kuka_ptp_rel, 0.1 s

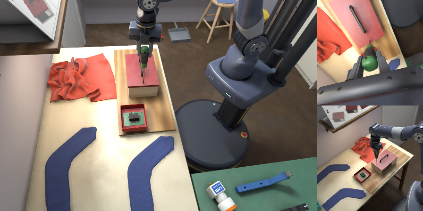R joints 20 28 79 0 72 107, 492 -155 278, 0 0 -100, -80 60 0, 32. Torso joints 501. Base. Camera 857 418 843, -38 -47 -80, -83 55 8

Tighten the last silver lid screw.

GRIP(0.3)
